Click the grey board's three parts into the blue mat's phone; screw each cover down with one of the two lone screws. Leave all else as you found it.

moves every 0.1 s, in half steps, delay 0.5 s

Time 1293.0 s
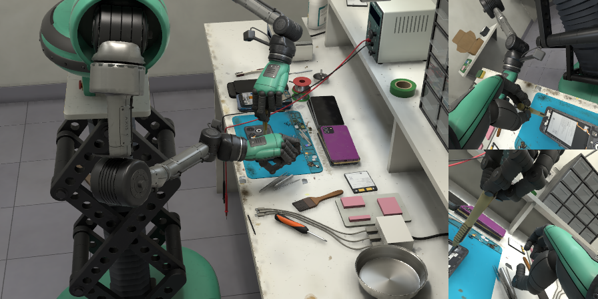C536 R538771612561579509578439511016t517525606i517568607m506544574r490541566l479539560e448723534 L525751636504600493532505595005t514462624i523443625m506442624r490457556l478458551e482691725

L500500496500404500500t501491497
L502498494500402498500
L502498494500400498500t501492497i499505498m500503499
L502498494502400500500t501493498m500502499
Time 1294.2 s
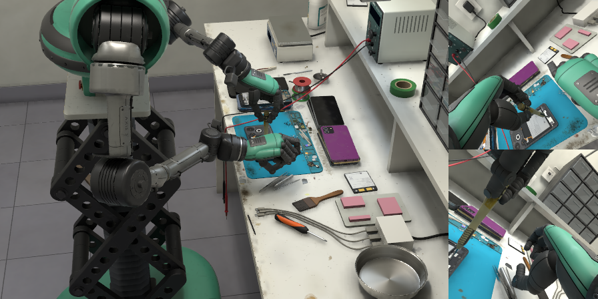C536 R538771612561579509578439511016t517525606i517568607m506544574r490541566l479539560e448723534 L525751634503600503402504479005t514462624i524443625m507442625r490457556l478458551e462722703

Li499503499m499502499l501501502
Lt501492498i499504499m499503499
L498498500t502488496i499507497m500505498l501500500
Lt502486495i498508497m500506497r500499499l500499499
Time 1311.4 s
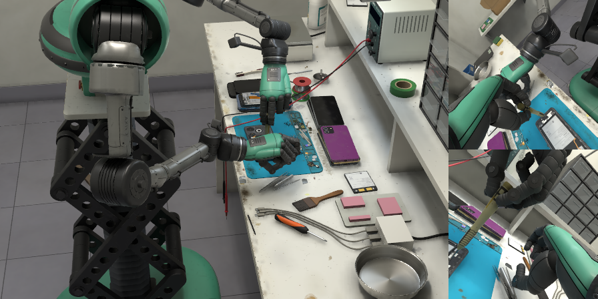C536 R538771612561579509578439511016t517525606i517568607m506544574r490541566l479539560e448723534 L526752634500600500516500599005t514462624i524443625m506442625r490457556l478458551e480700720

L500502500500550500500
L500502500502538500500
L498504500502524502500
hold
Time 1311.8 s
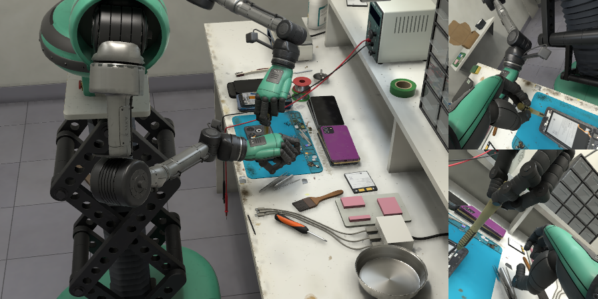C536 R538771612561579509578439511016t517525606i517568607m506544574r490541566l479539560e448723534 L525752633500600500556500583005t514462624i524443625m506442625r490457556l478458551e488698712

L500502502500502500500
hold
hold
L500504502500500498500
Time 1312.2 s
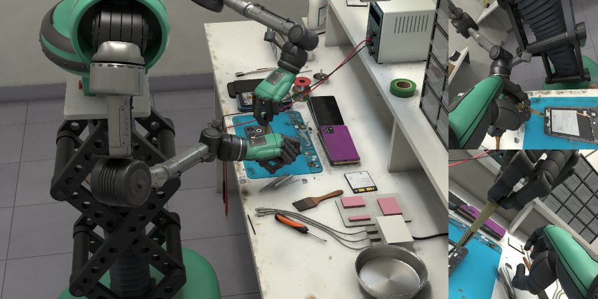C536 R538771612561579509578439511016t517525606i517568607m506544574r490541566l479539560e448723534 L525752633501600500580500560005t514462624i524443625m506442625r490457556l478458551e492697706

L502504506494500496500
L502504510492506496500
L502504508496518498500
L500504502500532500500
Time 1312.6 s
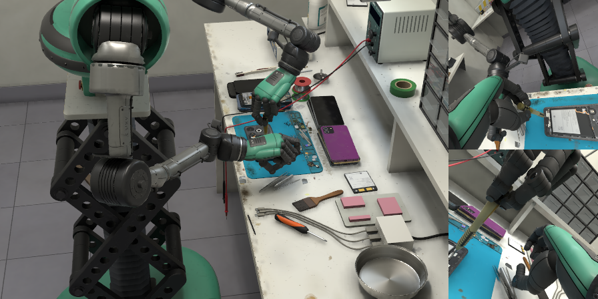C536 R538771612561579509578439511016t517525606i517568607m506544574r490541566l479539560e448723534 L525752633500600500581500558005t514462624i524443625m506442625r490457556l478458551e492697706

L502504500500548500500
L502504500500558500500
L502504502500560500500
L502502502502560500500
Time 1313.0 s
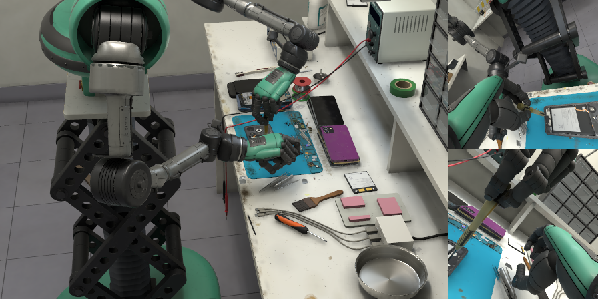C536 R538771612561579509578439511016t517525606i517568607m506544574r490541566l479539560e448723534 L525752635503600496583500555005t514462624i524443625m506442625r490457556l478458551e492697707

L502502502502562500500
L502504500502562500500
L502504500500562500500
L502502500500558500500
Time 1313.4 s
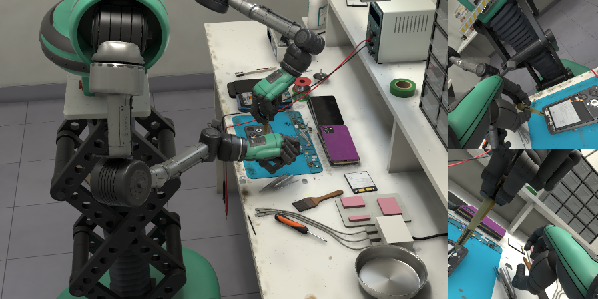C536 R538771612561579509578439511016t517525606i517568607m506544574r490541566l479539560e448723534 L526752635501600494597500522005t514462624i524443625m506442625r490457556l478458551e496695699

L502502500502546500500
L500502500502532500500
L500502500500516500500
hold
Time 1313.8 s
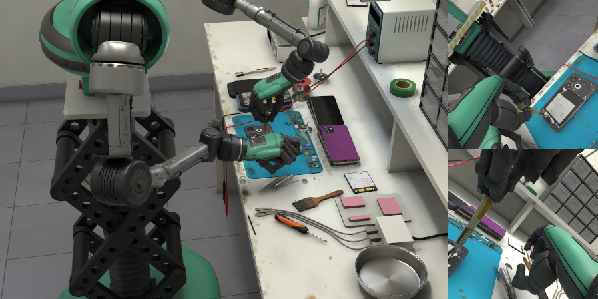C536 R538771612561579509578439511016t517525606i517568607m506544574r490541566l479539560e448723534 L526752635499600495598500478005t514462624i524443625m506442625r490457556l478458551e500692691

hold
hold
hold
hold
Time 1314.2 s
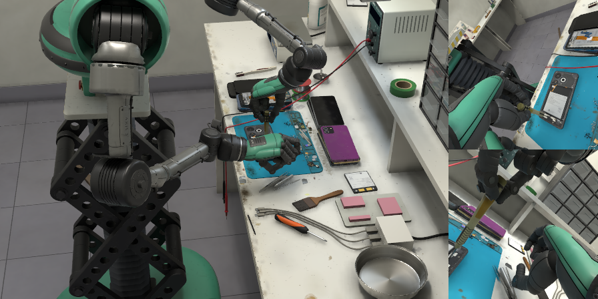C536 R538771612561579509578439511016t517525606i517568607m506544574r490541566l479539560e448723534 L526752635497600495587500450005t514462624i524443625m506442625r490457556l478458551e502691688

hold
hold
hold
hold
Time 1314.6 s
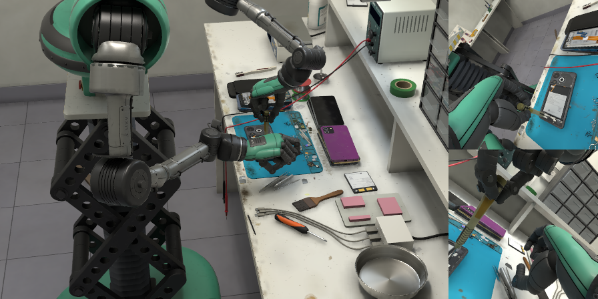C536 R538771612561579509578439511016t517525606i517568607m506544574r490541566l479539560e448723534 L526752635497600495586500449005t514462624i524443625m506442625r490457556l478458551e502690688

hold
hold
hold
hold
hold
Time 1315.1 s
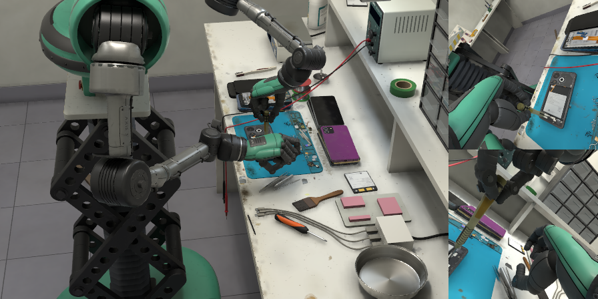C536 R538771612561579509578439511016t517525606i517568607m506544574r490541566l479539560e448723534 L526752635497600495586500449005t514462624i524443625m506442625r490457556l478458551e502690688

hold
hold
hold
Lm500504498
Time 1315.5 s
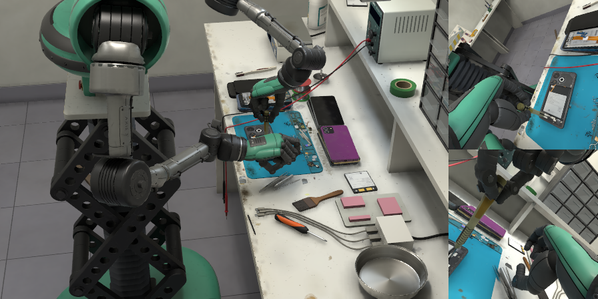C536 R538771612561579509578439511016t517525606i517568607m506544574r490541566l479539560e448723534 L526752635497600495586500449005t514462624i524443625m506442625r490457556l478458551e502690688

hold
hold
hold
Lt502490496
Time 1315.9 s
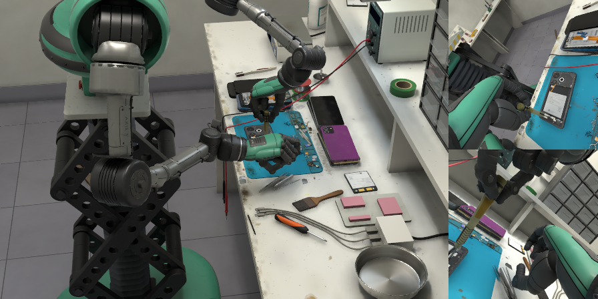C536 R538771612561579509578439511016t517525606i517568607m506544574r490541566l479539560e448723534 L526752635497600495586500449005t514462624i524443625m506442625r490457556l478458551e502690688

hold
Lt502489496m500505498
Lt502487496i498507498m500506498
Lt502485495i498509497
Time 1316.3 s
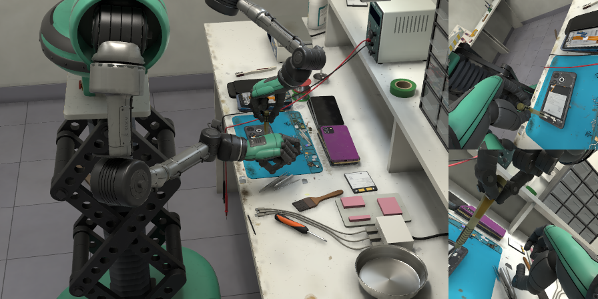C536 R538771612561579509578439511016t517525606i517568607m506544574r490541566l479539560e448723534 L526752635497600495586500449005t514462624i524443625m506442624r490457556l478458551e502690688

Lm500506497
Lt502486495i499508497
L500500500
L500498500t501488496i498507497m500505498
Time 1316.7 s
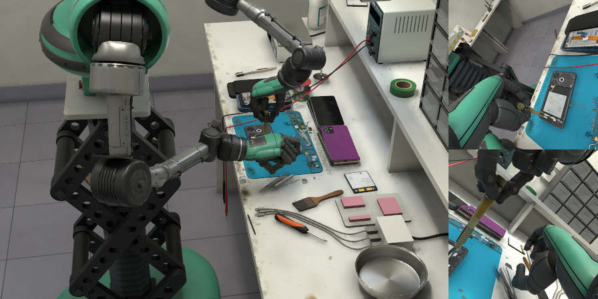C536 R538771612561579509578439511016t517525606i517568607m506544574r490541566l479539560e448723534 L526752635497600495586500449005t515462624i524443625m506442624r490457556l478458551e502691688

L500496500e504490500
L500494500500486500500e508482506
L500496500500466500500i499507498e507478518
L500498502500440502500e505476532
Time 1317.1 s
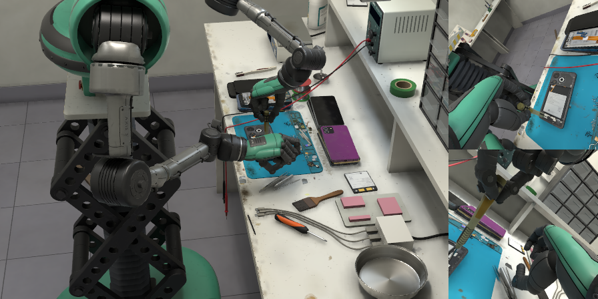C536 R538771612561579509578439511016t517525606i517568607m506544574r490541566l479539560e448723534 L526752635497600495586500449004t515462624i524443625m506442624r490457556l478458551e502691688

L500498504498416502500e494486552
L500498504498404502500
L498500504498402502500t502489496m500505498
L498498504498402502500t502490497i498506498
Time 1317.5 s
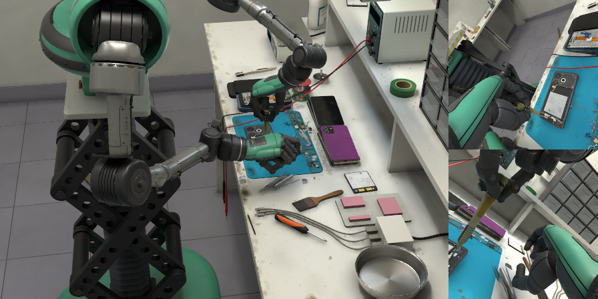C536 R538771612561579509578439511016t517525606i517568607m506544574r490541566l479539560e448723534 L526751635498600495592500460005t514462624i523443625m506442624r490457556l478458551e503687690

L496498502498400502500m500504498
L496500502498400502500t501490497
L496500500498402502500
L496498500498402502500t501491497i499506498m500504499
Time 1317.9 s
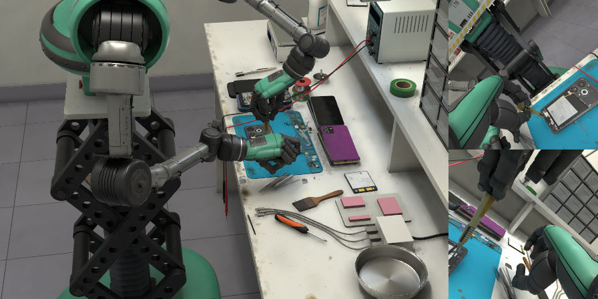C536 R538771612561579509578439511016t517525606i517568607m506544574r490541566l479539560e448723534 L526751635500600494597502525005t514462624i524443625m506442625r490457556l478458551e499688702

L496498500498400500500e443494565
L498498498498402500500
L496498496498404500500e452504540
L494498494498406500500t501492497i499505498m500503498e441540519
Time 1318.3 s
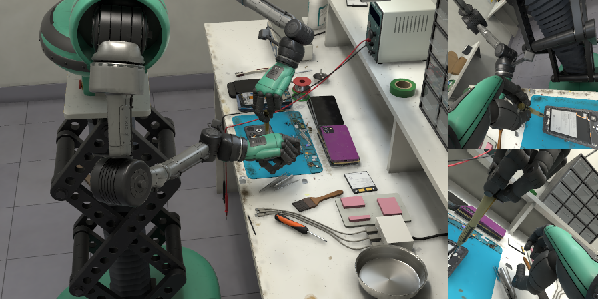C536 R538771612561579509578439511016t517525606i517568607m506544574r490541566l479539560e448723534 L526751636502600495556503583005t515462624i523443625m506442624r490457556l478458551e488691719

L496500494500404500500t501492498e440560499
L500500498500402500500t501493498
L502498496500400498500t501491497
L502500494502400498500t501490497i498506498m500504499
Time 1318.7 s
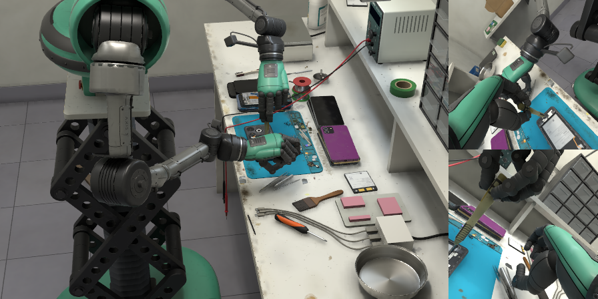C536 R538771612561579509578439511016t517525606i517568607m506544574r490541566l479539560e448723534 L525751636504600498486503599005t515462624i524443625m507442625r490457556l478458551e477691730

L502498494502400498500
L502498496502400498500
L502500496502400498500i499506498e507562402
L502500496502410498500
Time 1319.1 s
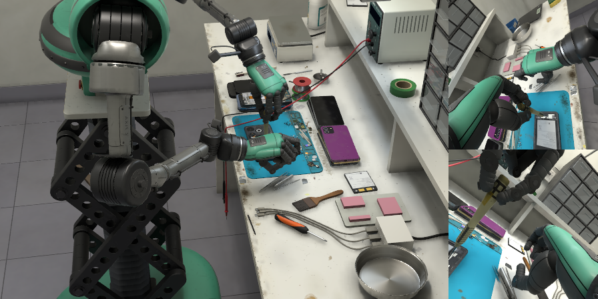C536 R538771612561579509578439511016t517525606i517568607m506544574r490541566l479539560e448723534 L525751635503600500425502566005t515463624i524443625m507442624r490457556l478458551e467703727

L500500496504426500500t501492497i499505498
L500498498504450500500
L500498500502478500500t501493498
Lt501492497
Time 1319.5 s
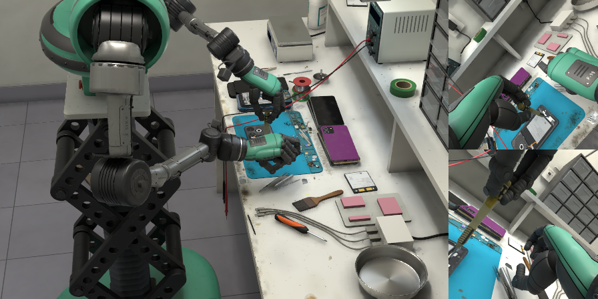C536 R538771612561579509578439511016t517525606i517568607m506544574r490541566l479539560e448723534 L525751634502600502400502499005t514462624i523443625m507442625r490457556l478458551e465717711

Lt502490497
Lt502489497i499505498
L500500500i499506498m499504498
L500502504m499505498
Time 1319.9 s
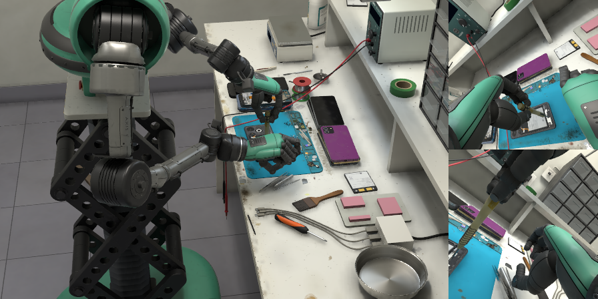C536 R538771612561579509578439511016t517525606i517568607m506544574r490541566l479539560e448723534 L525751633501600504408502462005t514463624i524443625m507442625r490457556l478458551e466722698

hold
Lt501491497m500504498
Lt501492497i499505498
hold
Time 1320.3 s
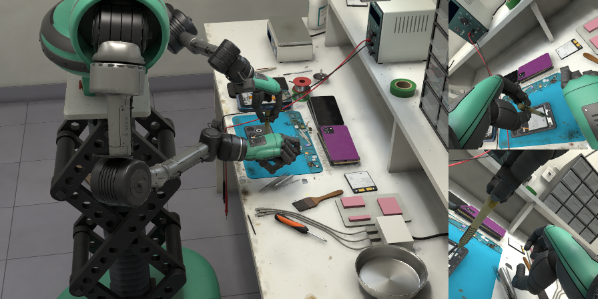C536 R538771612561579509578439511016t517525606i517568607m506544574r490541566l479539560e448723534 L525751634501600504408502462005t515462624i524443625m506442625r490457556l478458551e466722698

Lt501493498m500503499
L498500500t501491497
Lt501489497i498506498m500504498
L498500498
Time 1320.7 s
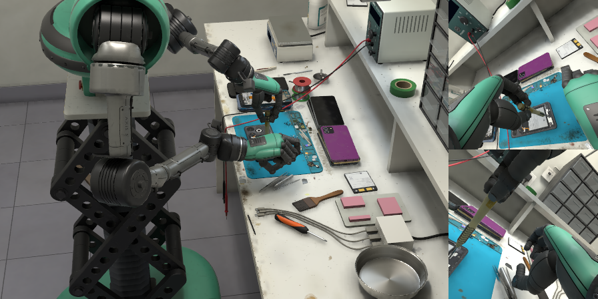C536 R538771612561579509578439511016t517525606i517568607m506544574r490541566l479539560e448723534 L525751634501600504408502462005t515462624i524443625m506442625r490457556l478458551e466722699

hold
L500502500t501490497
hold
Lt501492497i499506498
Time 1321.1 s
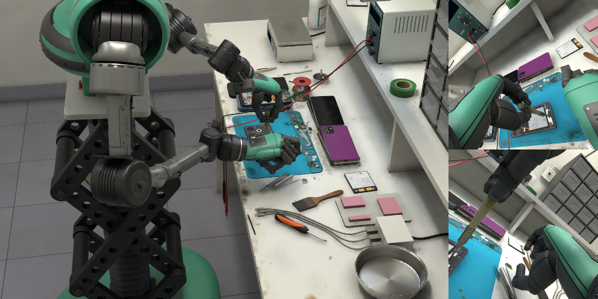C536 R538771612561579509578439511016t517525606i517568607m506544574r490541566l479539560e448723534 L525751634501600504408502462005t515462624i524443625m506442625r490457556l478458551e466722699

Li499505498
Lm500503499
hold
Lt501490497i499506498m500504498
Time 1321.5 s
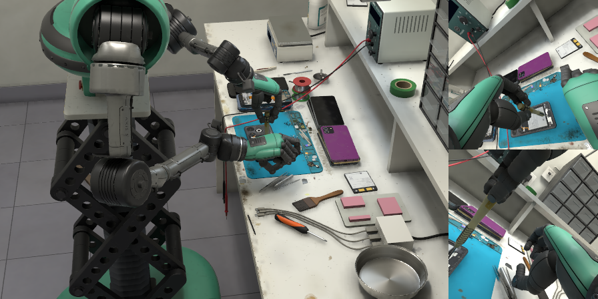C536 R538771612561579509578439511016t517525606i517568607m506544574r490541566l479539560e448723534 L525752634501600504408502462005t515462624i523442625m506442625r490457556l478458551e466723699

Lt501488496i499507498m500505497
L500496500
Lm500505498
Lt501489496
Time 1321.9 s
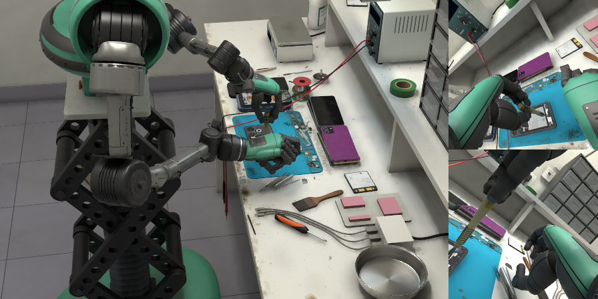C536 R538771612561579509578439511016t517525606i517568607m506544574r490541566l479539560e448723534 L525752634501600504408502462005t515462624i524442625m506442625r490457556l478458551e466723699

hold
hold
L500498496
L500498492
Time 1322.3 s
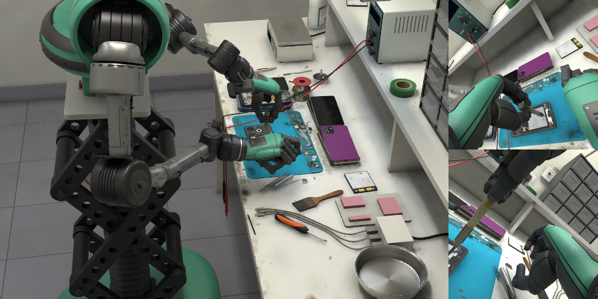C536 R538771612561579509578439511016t517525606i517568607m506544574r490541566l479539560e448723534 L525751634501600504408502462004t515462624i524443625m506442624r490457556l478458551e466723699

L500500494t501490497i498506498
hold
hold
L502500502
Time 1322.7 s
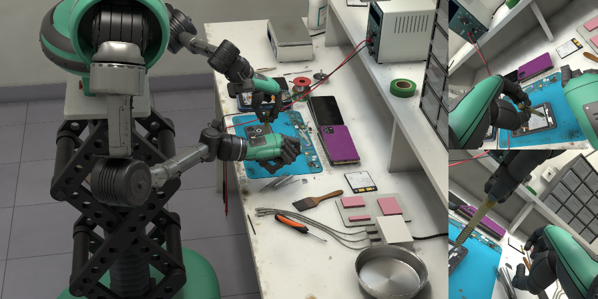C536 R538771612561579509578439511016t517525606i517568607m506544574r490541566l479539560e448723534 L525751634501600504408502462004t515462624i524443625m506442625r490457556l478458551e466723698

Lt501490497m500504498
L502500502
Lt501491497
hold
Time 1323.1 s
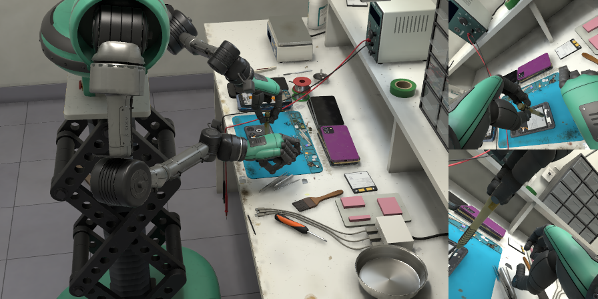C536 R538771612561579509578439511016t517525606i517568607m506544574r490541566l479539560e448723534 L525751633501600504408502462005t515462624i523443625m506442624r490457556l478458551e466723698

L500502500
hold
hold
hold
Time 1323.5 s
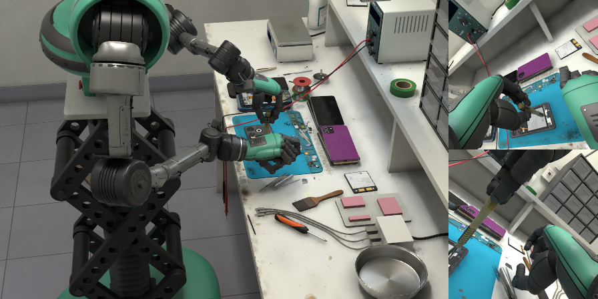C536 R538771612561579509578439511016t517525606i517568607m506544574r490541566l479539560e448723534 L526752633501600504408502462005t515462624i523443625m506442624r490457556l478458551e466723698

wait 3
L500498500
L500494500
hold
hold
L498500500
hold
